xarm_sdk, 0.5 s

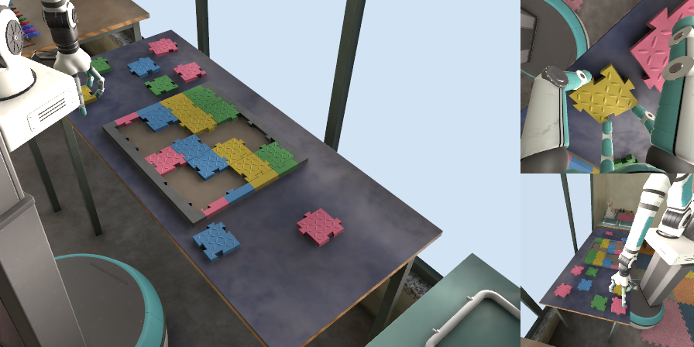R 428 184 17, 0 0 -100, 92 -39 0, 87, tips 0 -51 146, 112 -36 130, 30 41 147, -30 41 147, -110 -36 132. Base. Camera -422 -890 938, 63 33 -70, 49 -87 3
arm.set_servo_cartesian([428.0, 184.3, 17.1, -179.9, -0.2, 67.1])
arm.set_gripper_position(466)
arm.move_thumb(0.0, -51.2, 146.4)
arm.move_index(111.9, -36.2, 129.9)
arm.move_middle(30.3, 41.5, 146.8)
arm.move_ring(-30.5, 41.5, 146.7)
arm.move_little(-110.1, -35.8, 131.6)
base.move(0.0, 0.0, 0.0)

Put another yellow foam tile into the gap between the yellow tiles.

arm.set_servo_cartesian([427.9, 180.4, 43.6, -179.8, -0.3, 67.7])
arm.set_gripper_position(435)
arm.move_thumb(0.0, -48.0, 146.5)
arm.move_index(105.5, -34.6, 134.7)
arm.move_middle(29.1, 39.9, 146.7)
arm.move_ring(-29.3, 40.2, 146.6)
arm.move_little(-106.6, -34.7, 134.8)
